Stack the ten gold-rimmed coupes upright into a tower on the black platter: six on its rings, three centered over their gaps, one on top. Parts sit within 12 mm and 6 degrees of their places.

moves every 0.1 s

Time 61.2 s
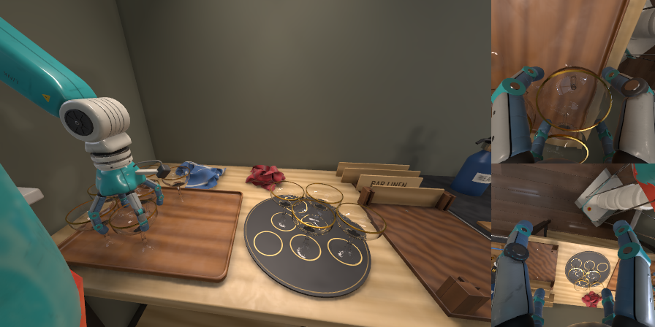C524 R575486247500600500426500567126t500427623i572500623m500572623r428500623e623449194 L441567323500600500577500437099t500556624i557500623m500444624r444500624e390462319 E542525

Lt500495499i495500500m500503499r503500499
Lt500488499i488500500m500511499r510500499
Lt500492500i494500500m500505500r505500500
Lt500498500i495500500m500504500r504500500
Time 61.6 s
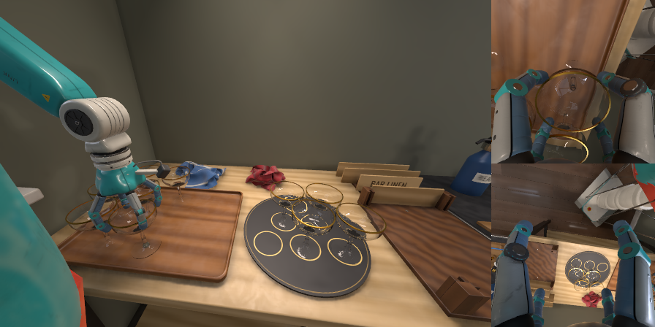C524 R575486247500600500426500567126t500427623i572500623m500572623r428500623e623449194 L441567323500600500577500437086t500549623i550500623m500450623r450500623e390462319 E542525

Lt500496500i491500500m500508500r507500500
Lt500493500i487500500m500512500r512500500
L500498500r511500500
L500494499t500493500m500509500r510500500
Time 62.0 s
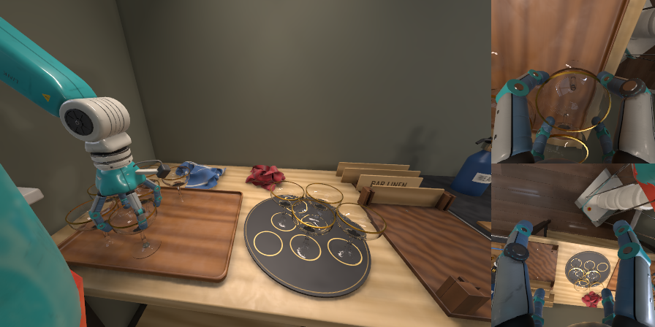C524 R575486247500600500426500567126t500427623i572500623m500572623r428500623e623449194 L441567323500600500577500437084t500549623i549500623m500452623r451500623e390462319 E542525

L501489499
L507481502
L516476508m500510500
L528476516500497500500
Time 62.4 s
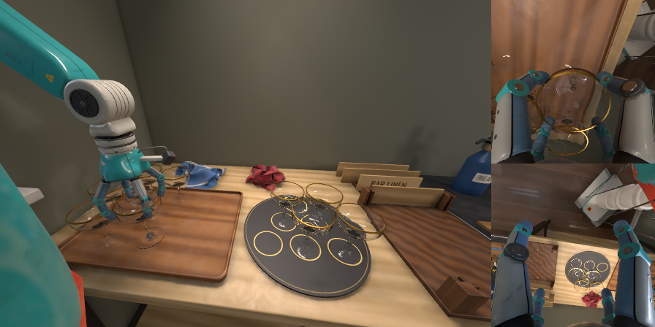C524 R575486247500600500426500567126t500427623i572500623m500572623r428500623e623449194 L446559325500600500578500437084t500549623i549500623m500452623r451500623e391458319 E542525

L539480522500494500500
L545485526500493500500
L547489528500493500500
L548492529500493499500e529547524
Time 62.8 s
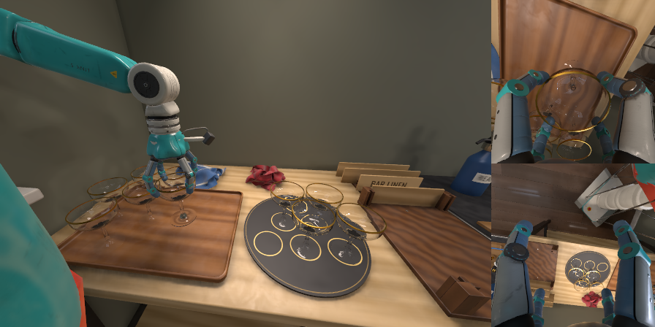C525 R575486247500600500426500567126t500427623i572500623m500572623r428500623e623449194 L463554335499600500583500444084t500549623i549500623m500452624r451500623e395476326 E542525

L548494529500493499500
L548495529501493500500
L547497529501493500500
L547497529500493500500
